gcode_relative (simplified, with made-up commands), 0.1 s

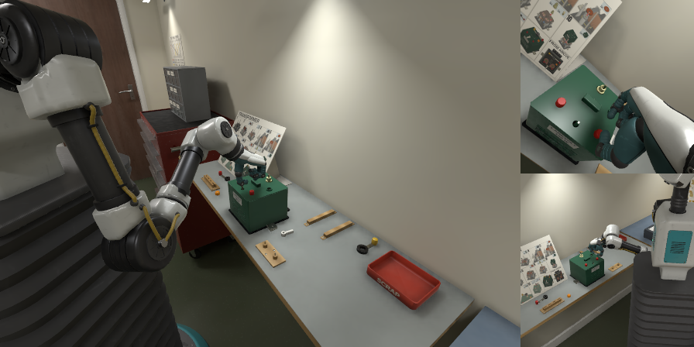R 367 -338 961, 2 -3 -100, 85 -53 4, 11, tips 17 29 107, 17 66 108, 7 45 69, -10 40 62, -22 40 56. Base. Camera -262 -600 1333, 84 31 -44, 33 -94 -3

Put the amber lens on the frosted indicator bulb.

G91 G1 X8.6 Y13.2 Z2.2 A0.1 B-0.1 C6.0 S17.8
M100 (ring) 0.1 0.0 1.1
